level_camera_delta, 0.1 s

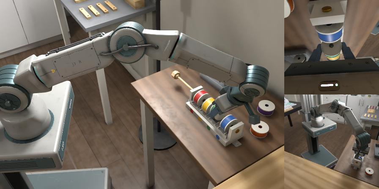R 228 740 698, -22 90 37, -87 -1 -49, 55. Camera 1591, -3 68 73, 100 4 0

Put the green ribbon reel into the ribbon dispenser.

R500505500505500502492
